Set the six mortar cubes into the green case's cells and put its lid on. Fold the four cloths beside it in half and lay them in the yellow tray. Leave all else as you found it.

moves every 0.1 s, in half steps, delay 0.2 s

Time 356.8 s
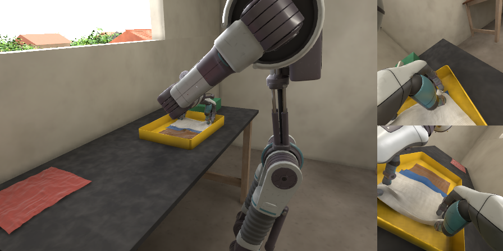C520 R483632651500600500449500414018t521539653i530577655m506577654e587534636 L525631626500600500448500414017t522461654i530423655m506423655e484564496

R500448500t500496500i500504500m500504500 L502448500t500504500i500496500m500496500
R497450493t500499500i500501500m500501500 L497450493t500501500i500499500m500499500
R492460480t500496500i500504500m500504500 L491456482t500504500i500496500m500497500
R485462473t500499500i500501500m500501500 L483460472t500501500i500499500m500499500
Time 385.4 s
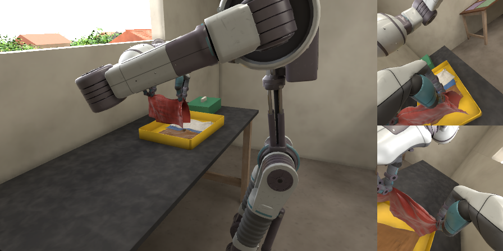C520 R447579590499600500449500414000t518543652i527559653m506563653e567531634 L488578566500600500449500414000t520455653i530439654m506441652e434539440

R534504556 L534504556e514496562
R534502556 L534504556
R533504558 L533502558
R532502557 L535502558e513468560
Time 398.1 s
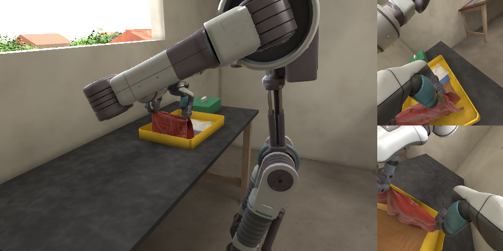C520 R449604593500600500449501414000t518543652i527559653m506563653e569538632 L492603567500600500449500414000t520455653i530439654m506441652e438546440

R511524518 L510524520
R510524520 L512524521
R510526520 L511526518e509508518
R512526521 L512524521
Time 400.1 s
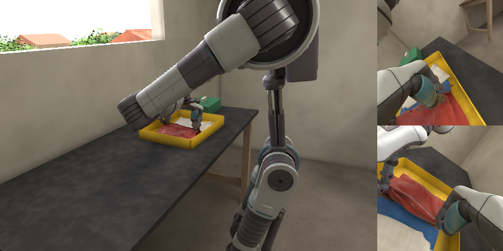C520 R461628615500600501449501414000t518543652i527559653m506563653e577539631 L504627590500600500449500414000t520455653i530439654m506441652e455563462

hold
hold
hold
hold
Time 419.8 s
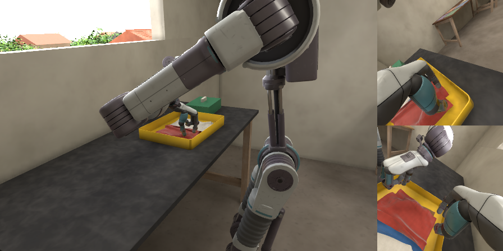C520 R459604610499600500449500414029t521534653i530583654m506583654e579530634 L494624565501600500422501438024t522473653i522412655m509445592e446561443

L500512500502498500500
L500510500502498500500
L502512500500496498500
L502510502
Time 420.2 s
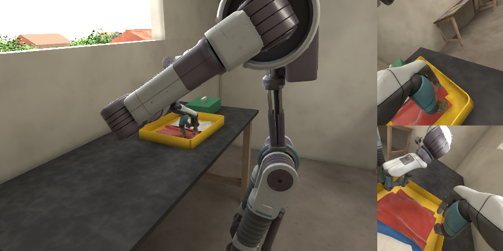C520 R459604610499600500449500414029t521534653i530583654m506583654e579530634 L494626565501600501423501436024t522473653i522412655m509445592e447562442

L502512502500496500500
L502512502
L502512500500498500500
L500512500
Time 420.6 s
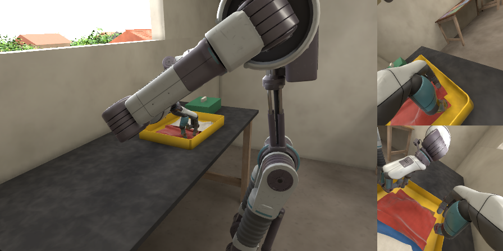C520 R459604610499600500449500414029t521534653i530583654m506583654e579530634 L495628565501600501425501434024t522473653i522412655m509445592e448564442

L500512500
L500512500
L500512500
L500512500
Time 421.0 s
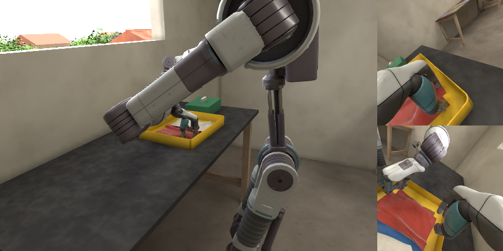C520 R459604610499600500449500414029t521534653i530583654m506583654e579530634 L495631565502600501425501434024t522473653i522412655m509445592e449565442

L500508500
L500504500
hold
hold
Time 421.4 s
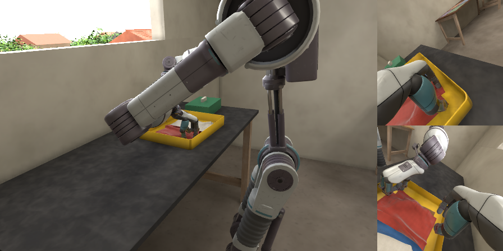C520 R459604610500600500449500414029t521534653i530583654m506583654e579530634 L495633565502600500425501434024t522473653i522412655m509445592e450566442

hold
L500502500
L500504500
L500504500
L500504500
L500506500
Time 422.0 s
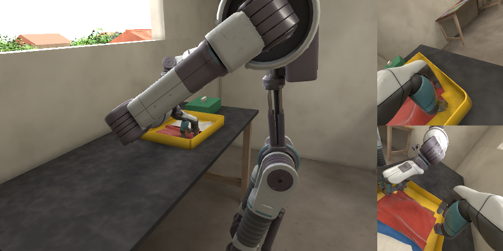C520 R459604610500600500449500414029t521534653i530583654m506583654e579530634 L495634565501600501425501434024t522473653i522412655m509445592e450566442

L500506500
L500506500
Lt499500500i500499500
hold
hold
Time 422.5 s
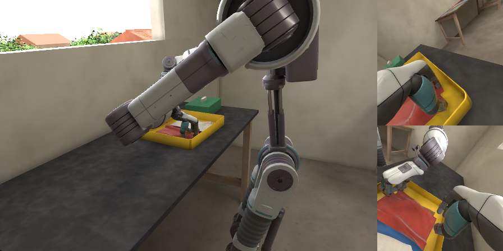C520 R459604610499600501449500414029t521534653i530583654m506583654e579530634 L495635565501600501425501434024t522473653i522412655m509445592e450567442

hold
L500504500
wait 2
Lt500498500i500501500
L498504498t500495499i500505499
L496504497t501487498i502513498m500500497
L495504497t502479495i503520495m500501496
L495504497t502480495i503519495
L497504495t501485496i502514496m500500496
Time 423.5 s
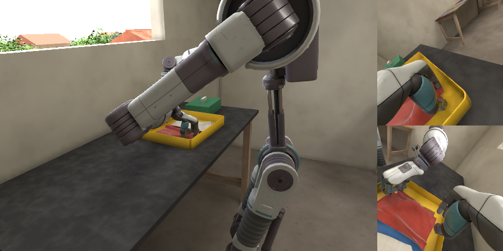C520 R459604610500600500449500414029t521534653i530583654m506583654e579530634 L495635565501600501425501434016t522468652i523416654m509446592e450567441

L497502495t500491498i501508498m500500496
L497502495t500495499m500500496
L496504497t500495499i500505499m500500496
L496506497t500496500i500504500m500500496
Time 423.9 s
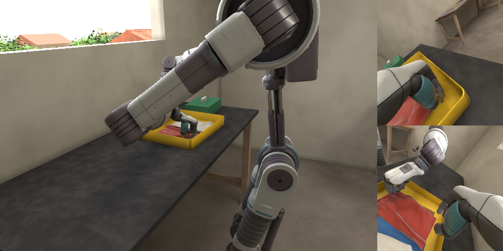C520 R459604610499600500449500414029t521534653i530583654m506583654e579530634 L494636564501600501425501434000t523449648i526434650m509446586e450567441

L495506497m500500496
L495506495m500499497
Lt500499500i500502500m500499498
L496508497t500502501i500499501m500499498
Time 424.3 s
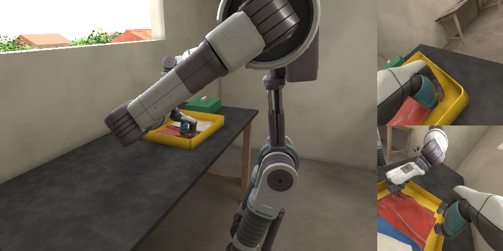C520 R459604610499600500449500414029t521534653i530583654m506583654e579530634 L493636564502600501425502434000t522449650i525433651m509446581e450567440

L496506499t500504502i500497502m500499499
Lt499505502i499496502
L498506500t499505502i499495502m500500502
Lm500501504
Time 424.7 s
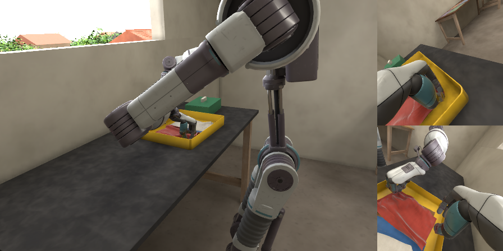C520 R459604610500600500449500414029t521534653i530583654m506583654e579530634 L493635563502600501425502434000t522450650i525433652m509445579e450567439

Lt500504501m500501506
Lm500501506
Lm500500505
L500506500t500504502i499495502m499500504
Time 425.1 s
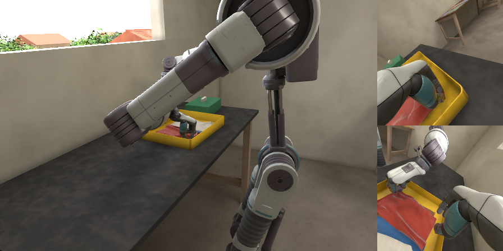C520 R459604610500600501449500414029t521534653i530583654m506583654e579530634 L493635563502600501425502434000t522453652i525432653m509445582e450567439

L500502500
L498500500m500500502
L498496500t500501501i500498501m500500502
L500494500
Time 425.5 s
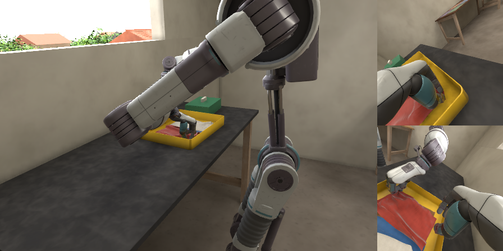C520 R459604610500600500449500414029t521534653i530583654m506583654e579530634 L493635563502600501425502434000t522455653i524430654m508446588e450567439

L500492500t500502500i500498500m500500502
L500490500t500502500m500500502
L500488500t500506500i499494500m500500503
L502488500t500502500i499498500m500500502
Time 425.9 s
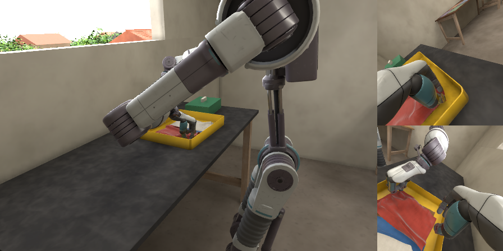C520 R459604610499600500449500414029t521534653i530583654m506583654e579530634 L493634563501600501425501434000t522456654i524428655m508446590e449566439

L500486500t500504500i499496500
L500482500t500501500i500499500
L500474500t500505500i499495500
L500466500t500501500i500498500
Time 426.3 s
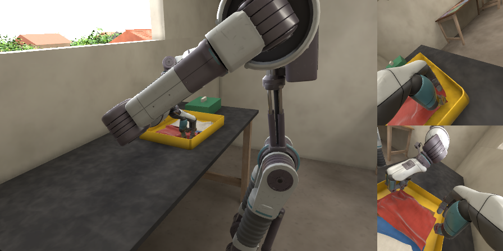C520 R459604610499600500449500414029t521534653i530583654m506583654e579530634 L493631563501600501425501434005t521460654i524424655m509446593e448565439

L500458500t500504500i499496500
L500456500t500501500i500499500
L500454500t500505500i499495500
L500460500t500507500i499493500
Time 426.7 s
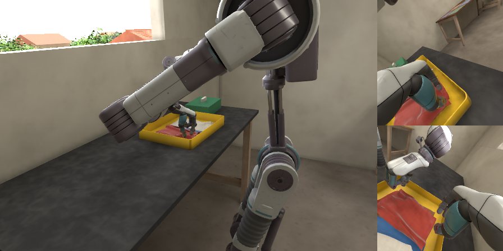C520 R459604610499600500449500414029t521534653i530583654m506583654e579530634 L493624563501600501425502434010t521464654i523420655m509446593e447562439

L500478500t500508500i499492500
hold
L500500500
hold
